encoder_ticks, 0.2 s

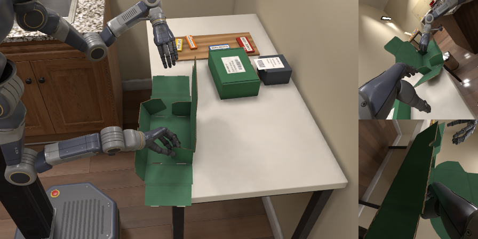R joints 8 -2 -9 104 24 -45 -90, 528 -161 43, 71 -30 -63, 42 91 4, 0, tips 10 40 124, 23 51 125, 5 53 124, -12 54 122, -27 50 110. L joints 30 47 -12 68 67 -108 -85, 540 234 145, 17 -26 -95, -5 96 -27, 95, tips 15 8 124, 21 -102 126, 4 -102 126, -13 -102 121, -28 -102 104. Torso joints 655. Base. Camera 456 -930 973, 9 70 -71, 99 -12 0
2144,2027,1946,3236,2325,1532,1028,0,10,40,124,23,51,125,5,53,124,-12,54,122,-27,50,110,2392,2581,1912,2818,2809,817,1085,95,15,8,124,21,-102,126,4,-102,126,-13,-102,121,-28,-102,104,655,0,0,2048

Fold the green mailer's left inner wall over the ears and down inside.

2145,2030,1946,3228,2325,1525,1031,0,20,75,106,19,33,116,4,47,120,-12,49,120,-27,50,110,2432,2605,1934,2708,2829,808,989,95,15,8,124,21,-102,126,4,-102,126,-13,-102,121,-28,-101,104,655,0,0,2048
